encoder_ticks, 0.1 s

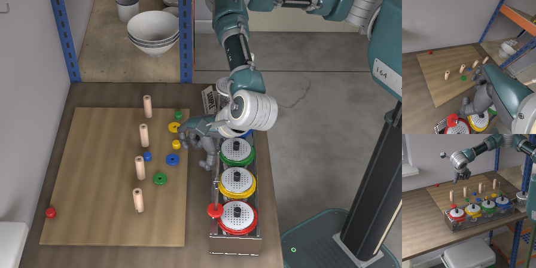R joints 103 21 -107 93 74 -104 158, 586 -78 230, 26 5 -97, 11 -99 -3, 29, tips 16 16 107, 16 77 108, 6 43 74, -10 40 66, -22 39 59. Torso joints 774. Base. Camera 929 525 1047, -35 -59 -73, -86 51 1
3221,2289,834,3111,2889,861,3842,29,16,16,107,16,77,108,6,43,74,-10,40,66,-22,39,59,774,0,0,2048

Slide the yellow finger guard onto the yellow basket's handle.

3222,2292,835,3116,2889,861,3844,29,16,16,107,16,77,108,6,43,74,-10,40,66,-21,39,59,774,14,11,1990
